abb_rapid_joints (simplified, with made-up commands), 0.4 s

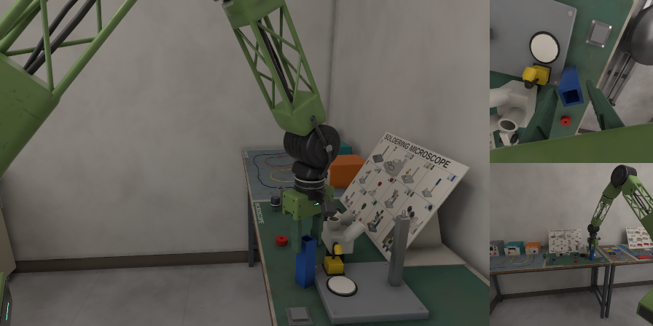R joints 5 37 115 0 28 84, 765 -61 102, 0 0 -100, -100 -1 0, 51. Torso joints 641. Base. Camera 307 -531 498, 51 81 -29, 84 -54 -2
MoveAbsJ [5.0,36.6,115.2,0.2,28.1,84.4], v10, fine, tool0;
g_MoveTo 51.1;
Set_torso [640.7];
Set_base [0.0,0.0,0.0];

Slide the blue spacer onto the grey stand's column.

g_MoveTo 18.1;
